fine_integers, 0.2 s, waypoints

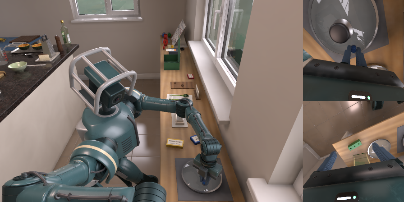R 339 -466 277, 0 0 -100, 0 100 0, 110. L 482 -72 58, -1 0 -100, 87 -48 -1, 16. Base. Camera 404 -679 859, -20 82 -54, 98 22 -4
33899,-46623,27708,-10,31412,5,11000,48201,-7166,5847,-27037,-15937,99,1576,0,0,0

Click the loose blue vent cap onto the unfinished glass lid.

33905,-46629,27709,-14,31410,2,11000,48200,-7167,5247,-27034,-15941,89,684,4,8,0
